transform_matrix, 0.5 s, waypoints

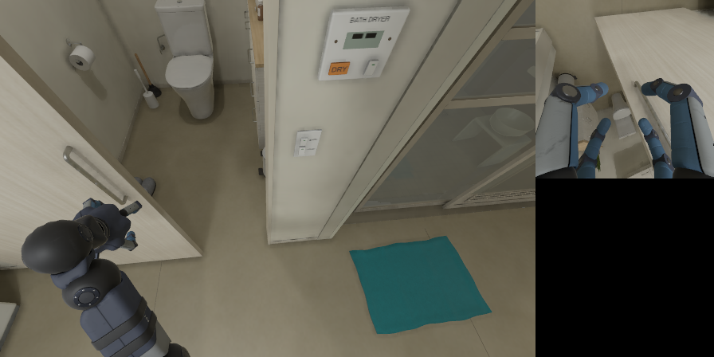R 385 421 992, 38 42 -82, 41 72 56, 70, tips 0 -43 147, 43 0 146, 0 43 146, -43 0 146. Base. Camera 268 15 1506, 53 12 -84, 22 -98 0
matrix: -0.830 0.407 0.381 0.385 0.547 0.723 0.421 0.421 -0.104 0.558 -0.823 0.992; gripper: 0.070; thumb: 0.000 -0.043 0.147; index: 0.043 0.000 0.146; middle: 0.000 0.043 0.146; ring: -0.043 0.000 0.146
base: 0.000 0.000 0.000

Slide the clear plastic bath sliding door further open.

matrix: -0.811 0.377 0.446 0.346 0.540 0.777 0.324 0.248 -0.225 0.504 -0.834 0.944
